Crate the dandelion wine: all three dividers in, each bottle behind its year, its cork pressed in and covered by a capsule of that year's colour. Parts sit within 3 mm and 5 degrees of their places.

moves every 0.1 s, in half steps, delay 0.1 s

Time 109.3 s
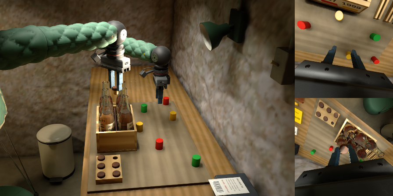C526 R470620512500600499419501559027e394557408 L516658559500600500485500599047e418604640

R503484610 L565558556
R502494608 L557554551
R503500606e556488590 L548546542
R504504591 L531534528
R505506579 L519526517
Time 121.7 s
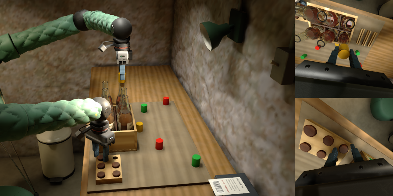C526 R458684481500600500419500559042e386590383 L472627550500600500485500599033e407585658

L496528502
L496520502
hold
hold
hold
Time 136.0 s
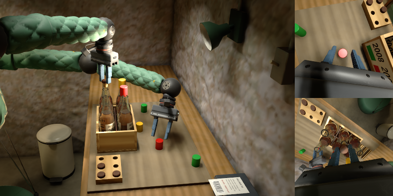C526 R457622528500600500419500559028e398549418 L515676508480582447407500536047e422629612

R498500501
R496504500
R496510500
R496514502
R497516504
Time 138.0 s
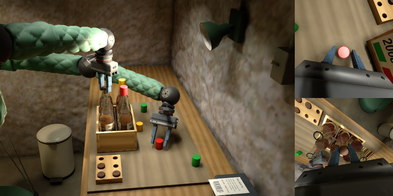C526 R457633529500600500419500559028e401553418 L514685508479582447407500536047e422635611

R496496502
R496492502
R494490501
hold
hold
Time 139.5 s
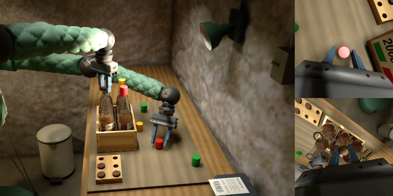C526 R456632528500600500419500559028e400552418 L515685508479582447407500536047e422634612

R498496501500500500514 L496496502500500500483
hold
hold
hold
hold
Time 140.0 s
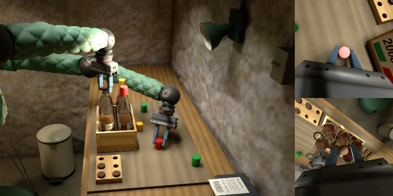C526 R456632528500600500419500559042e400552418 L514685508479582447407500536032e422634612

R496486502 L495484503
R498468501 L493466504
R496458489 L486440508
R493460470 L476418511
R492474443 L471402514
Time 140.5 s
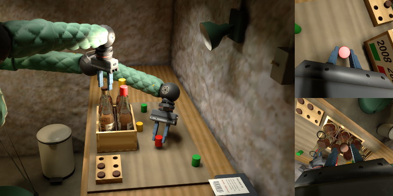C526 R456627527500600500419500559042e397551415 L513677509479582447407500536032e422629617

R492488418 L466394512
R492508402e469556426 L463392516
R494526401e470566425 L461390517
R499546407e478568435 L460392519
R504560420e485564447 L456396519
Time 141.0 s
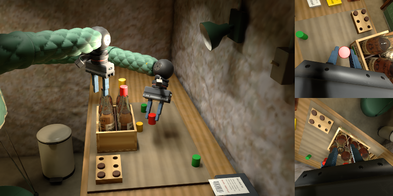C526 R455628507500600501419500559042e388561400 L505653512480582447407500536032e421618626

R505574429e489564456 L451396520
R506582435e492564461 L444396519
R507584437e492562465 L437404518
R506588440e494560469 L427412521
R505586443e495558473 L417430523
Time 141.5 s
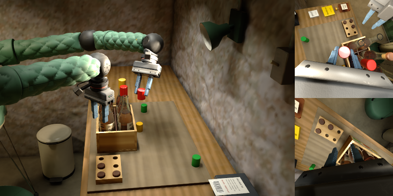C526 R457647487500600500419500559042e382577386 L493627517480582447407500536032e418604638

R505588443 L405446527
R504586445 L397470529e480492563
R503584448 L395484530e478496564
R502576458 L403498528e481502556
R500566470 L419508523
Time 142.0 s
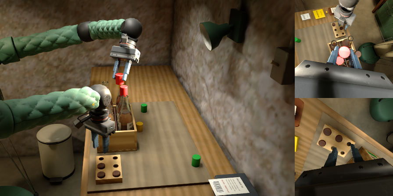C526 R459670473500600500419500559042e378591378 L469616523480582447406500535032e412598656

R499554482 L442514518
R499538494 L463518511
R498520501 L481514506
hold
hold
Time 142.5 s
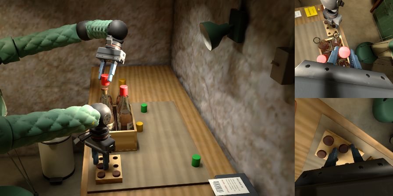C526 R459684468500600500419500559042e378596377 L456620527480582447407500536032e408599665

hold
L496498502
L498502501
L499506503
L498510501
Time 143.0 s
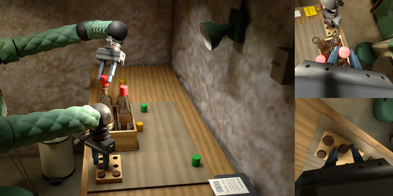C526 R459684468500600500419500559042e378596377 L456621527479582447407500536032e408600665

L496516502
L496522502
L497528504
L498534501
L498536501
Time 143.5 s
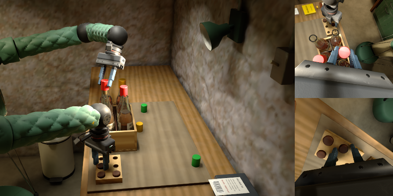C526 R459684468500600500419500559042e378596377 L456627527479582447407500536032e409603666

L498528501
L496518502
L496508502
hold
hold
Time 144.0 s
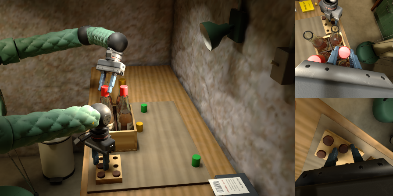C526 R459684468500600500419500559042e378596377 L456633526479582447407500536032e409606667

hold
R498496501500500500460 L499498503500500500515
hold
hold
L496496500
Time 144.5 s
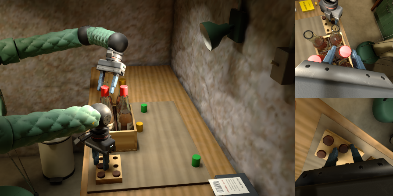C526 R460684468500600500419500559030e378596377 L456633527479582447407499536047e409607667

hold
hold
R496486500 L496486502
R496468502 L497468504
R495444507 L505452504500506500500e506484481
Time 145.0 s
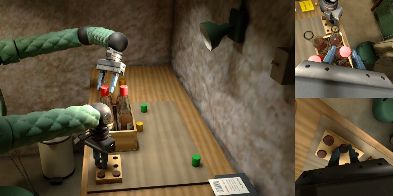C526 R459682468500600500419500559027e377596377 L456631527479582447407499536047e409606666

R492424518 L515448510500516500500e510486472
R486410533e513470516 L537456518500522500500
R480404547 L565468528500524500500
R479406557 L587486534500526500500
R476406565 L598504533500526500500
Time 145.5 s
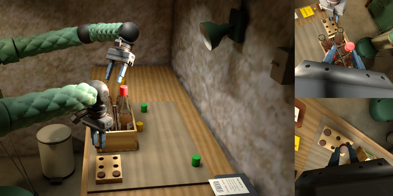C526 R457662476500600500419500559027e377590378 L466621531471582451413499550047e411603661

R474406569 L597530531499526498500
R474410569e527440540 L585554526499526498500
R476412572e528442544 L568576524500526500500
R476414577 L554592520500526500500
R479418578 L535604518499524498500
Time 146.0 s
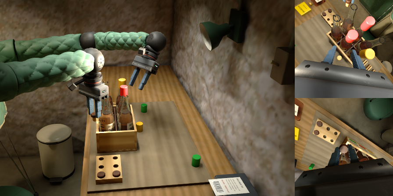C526 R451639493500600500419500559027e381574387 L489634538460582458428499569047e417610645

R481418581 L518608515501524497500e513556457
R484424588 L502610517502526499500e509552463
R489432593e540438574 L495606516502526499500
R496442598e545444583 L492600514500526500500
R505458602e550452591 L489586513500526500500
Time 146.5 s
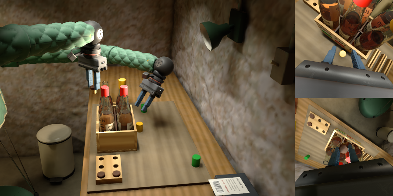C526 R448621515500600500419500559027e387555402 L492662542452582469445500584047e419623639

R515472606e555454597 L489562508499522498500
R518490604e557466596 L492542507499518498500
R518502595e556480590 L495524503500512500500
R516510580e556498574
R512516555e555520547
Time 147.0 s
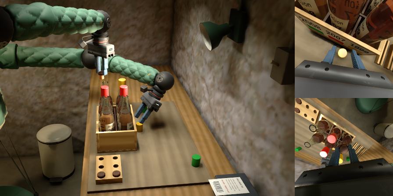C526 R453618543500600500419500559027e401543429 L491675543447581476459500591047e420631635

R505520534e548534526
R501516515e534532511
Re522520506
hold
hold
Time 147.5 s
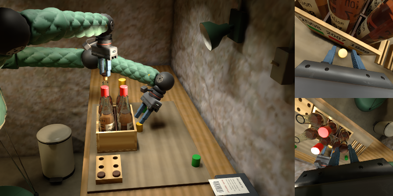C526 R454621547500600500419500559027e406547431 L491675543447581477459500591047e420631635

hold
R497502504
R497506504
R497512504
R496516502
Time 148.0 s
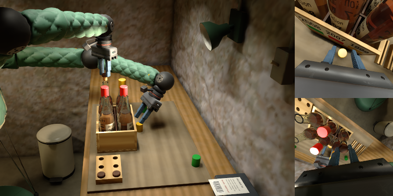C526 R454623548500600500419500559027e407547432 L491675543447581476459500591047e420631635

R496516502
R498510501
R498504501
hold
hold
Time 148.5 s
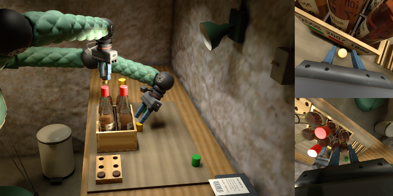C526 R454626548500600500419500559027e407548432 L491675543447581476459500591047e420631635

hold
R496512502 L496510502
R496526502 L496526502
R496534502 L498538501
R498532501 L498540501
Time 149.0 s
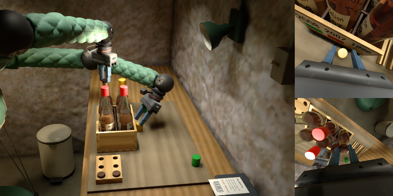C526 R454630548500600500419500559027e408549432 L491679543447581476459500591047e420632635

R496534502 L496530502
R496542502e524530507 L499518503
R498540501 L501508502
R498536501
R496518502 L498496501
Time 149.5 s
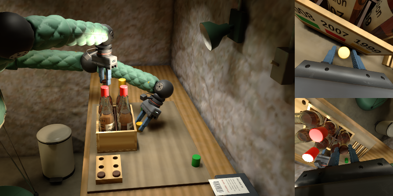C526 R454632548501600500419500559028e409550432 L491685543447581476459500591047e420636634

R496506502
R496498502
R496494500
R494494501
hold
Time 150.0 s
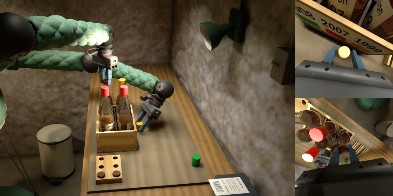C526 R454632548500600500419500559028e409550432 L491685543447581476459500591047e420636635

hold
hold
R496494502500500500514 L496498502499500498483
hold
hold
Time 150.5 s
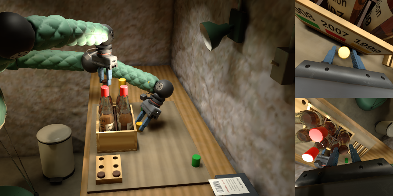C526 R454632548501600501419500559041e409550432 L491685543448582476459500591039e420636635

hold
R498494501 L498494501
R498480501500502500500 L498476501
R498462496500504500500 L498454501
R501454477500510500500 L497430499
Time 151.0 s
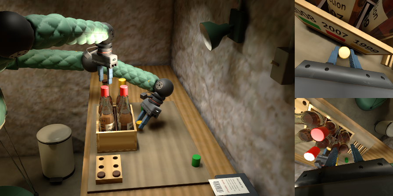C526 R454629548500600501420500560042e408549432 L491682543447582476459500591032e420635635

R508456452500516500500e485508469 L497416499
R515464423500520500500e480520447 L501402497
R522476402498520501500e476530436 L503392496
R524486394498518501500e473534433 L503390496e505442463
R525494391500520500500e470538432 L501390497e502422462
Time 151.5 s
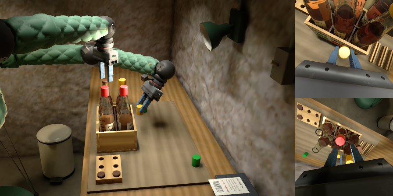C526 R458621530500600500429500571042e400550420 L492659542448582476459500591032e420624634

R525500391499520498500e470542432 L498386496500500500500e500422462
R523508392499520498500e473546437 L493388495e500438462
R523520392498520501500e475550441 L479390495e496436472
R523532396498520501500e479552445 L465396499e490430490
R520552407497518499500e485556451 L446404502e486440512
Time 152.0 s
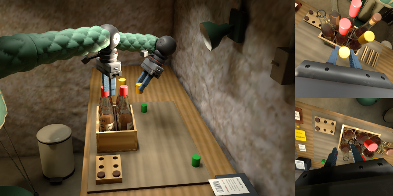C526 R465624501500600501443499582042e390561401 L490631541448582477459500591032e419604631

R517568418499518498500 L430418506
R514582426500520500500 L414438513
R514586433500520500500 L406458515
R513590436497520499500 L401482520e483498564
R514592433497520499500 L400498521e483504564
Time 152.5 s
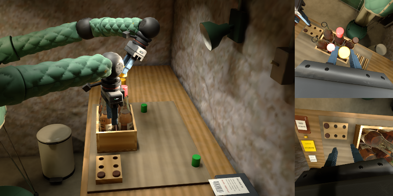C526 R470644480500600501458499591042e384575388 L470615543448582477459500591032e414592645

R513588436499520498500e499554478 L415510519e486514553
R511588437500518500500e498554480 L432516514e492520539
R512590439500518500500e500548484 L455520509e497522520
R512590443500520500500e503540489 L473520505e502520508
R508580457499520498500e510530497 L489512504
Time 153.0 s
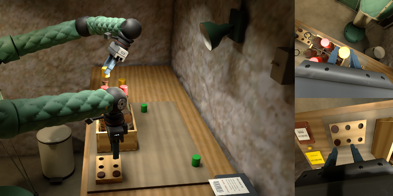C526 R474669463500600500475500597042e381589381 L453619546448582476459500591032e409592661

R504566473499516498500e512520500
R500550487499510498500
R498532496
R496514502
hold
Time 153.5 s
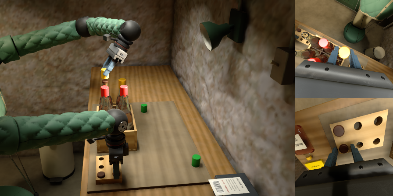C526 R475684458500600500485500599042e381595379 L452620546448582476459500591032e408593662

L496498502
hold
R498496501
L496500502
L497504499
L497512499
L496516500
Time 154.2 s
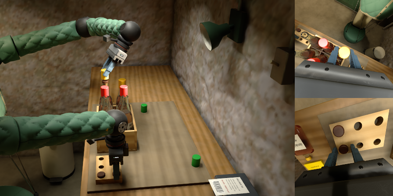C526 R475684458500600500484500599042e381595379 L452621546448582476459500591032e408594662

L496522502
L497526504
L497534504
L498532501
L498528501
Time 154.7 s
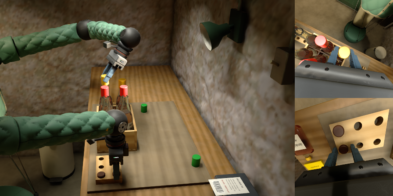C526 R475684458500600500484500599042e381595379 L452629546448582476459500591032e409598663

L496520502
L496510502500500500500e506508490
hold
hold
hold
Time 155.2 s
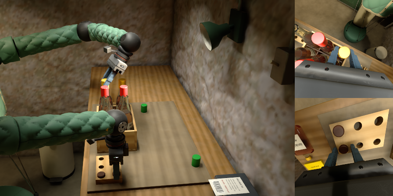C526 R475684458501600500484500599042e381595379 L452633546447582476459500591032e409600664

R498496501500500500460 L496496502500500500514
hold
hold
hold
R496492502 L498494501
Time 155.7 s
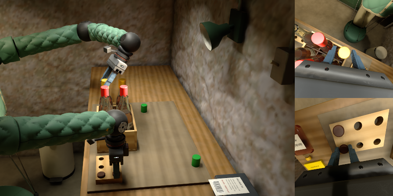C526 R475684458500600500484500599028e381595379 L452633546447582477459500591046e409600664

R496478502 L498478501
R496458502 L499462503
R495434507 L506456515502504492500
R492416518 L517466532505506484500
R489404534e512466518 L536480558506508481500e492480507
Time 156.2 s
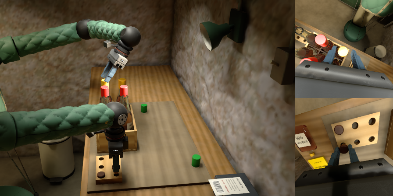C526 R475674459501600500484500599028e379593379 L453626548450584478461500592046e409597663

R484404550e517462523 L552498579506508481500e491490516
R482410558e523456529 L561520590506508481500e493504520
R482410562e524450532 L563534591506508481500e493514520
R479412566e524448535 L564552584507508480500e498524517
R477412567e526446538 L563564573506508478500e500530512
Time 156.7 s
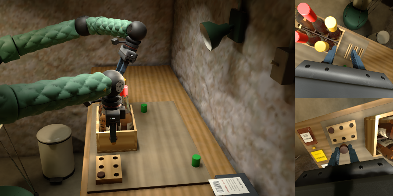C526 R471651472501600500484500599028e381583383 L468630568463592485467502595046e405594670

R476414568e525444541 L559580561506510478500e503536510
R477416570e526446543 L555586554505510479500e506540506
R476418572 L554590548507508480500
R477424574 L554592545507508480500
R474432578 L553594542506508478500
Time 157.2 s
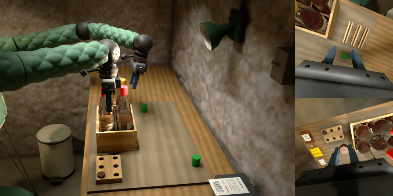C526 R465630490501600500484500599028e384569391 L484652583479598493475502597046e404601675

R474444578 L549586539505508479500
R476460572e530464550 L544576535505508479500
R480476559 L535562526506508481500e506524494
R486496537 L523546517505506484500e504516495
R491504521 L512528509504504486500e506516494
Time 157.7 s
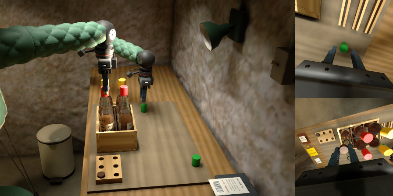C526 R460620508500600500484500599028e388557402 L495673592495600499483500599046e404610678

R493506508 L502514504
L499504503501502497500
hold
hold
R499502503 L496496502
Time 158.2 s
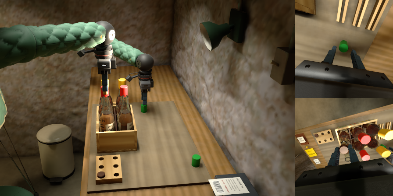C526 R460622509500600500484500599028e389556404 L497676592500600500485500599046e404611678

R499506503
R497514504
R496516502
R496514502
R496508502
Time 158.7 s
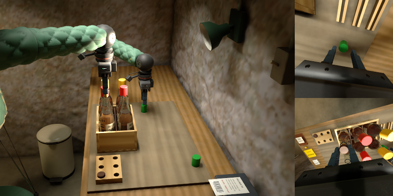C526 R460625510500600500484500599028e390557404 L497676592500600500485500599046e404611679

R496504502
hold
hold
hold
R498510501 L498510501
R498526501 L500524500
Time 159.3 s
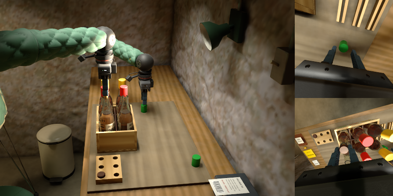C526 R460627510500600500484500599028e391557404 L497676592500600500485500599046e404611679

R498534501 L500538500
R498530501 L500538500
R496536502 L496530502
R498544501 L498518501
R498540501e523522505 L500508500
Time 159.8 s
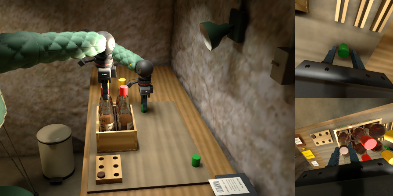C526 R460631510501600500484500599028e392558404 L496685592500600500485500599046e404616678

hold
R498522501
R496508502
R496502502
R496498500
